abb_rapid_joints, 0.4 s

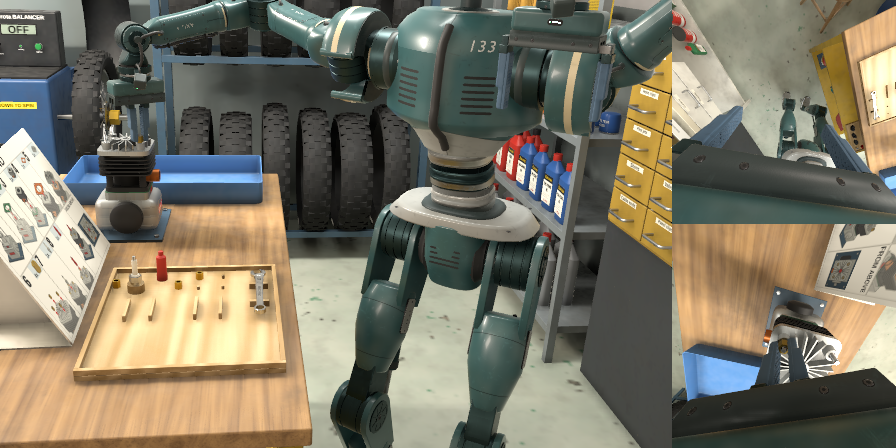R joints 62 117 -77 89 -77 78 86, 191 -671 228, 0 0 -100, 91 -42 0, 12. L joints -16 135 42 114 -44 87 -134, 345 233 440, 0 0 -100, 0 -100 0, 110. Torso joints 457. Base. Camera 1278 451 617, -81 -46 -36, -51 86 3
T_ROB_R: MoveAbsJ [62.2,117.3,-77.3,88.7,-77.1,78.4,86.1], vmax, fine, tool0;
T_ROB_R: g_MoveTo 12.0;
T_ROB_L: MoveAbsJ [-15.7,134.9,41.7,113.9,-43.6,87.4,-134.1], vmax, fine, tool0;
T_ROB_L: g_MoveTo 110.0;
Set_torso [456.5];
Set_base [0.0,0.0,0.0];

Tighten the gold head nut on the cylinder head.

T_ROB_R: MoveAbsJ [62.2,117.3,-77.3,88.7,-77.1,78.3,86.0], vmax, fine, tool0;
T_ROB_R: g_MoveTo 24.0;
